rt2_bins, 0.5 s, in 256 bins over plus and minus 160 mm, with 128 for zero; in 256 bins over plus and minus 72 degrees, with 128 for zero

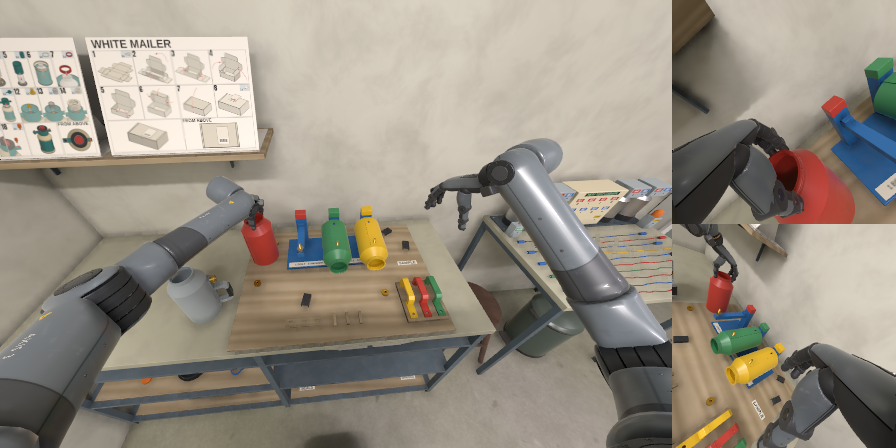R 589 -343 407, 0 1 -100, 91 41 0, 88, tips 17 -6 124, 28 99 125, 6 99 125, -17 99 122. L 794 228 257, 3 1 -100, -100 6 -3, 59, tips 16 -10 124, 27 -83 125, 6 -88 125, -16 -80 121. Base. Head -5 41. Camera 136 -7 793, 75 -6 -66, -9 -100 0

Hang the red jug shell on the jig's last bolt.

0 128 128 128 128 128 128 21 128 128 128 128 128 128 128 128 128 128 128 128 101 92 205 131 114 109 136 128 128 128 128 128 128 128 128 128 128 128 128 128 128 128 128 128
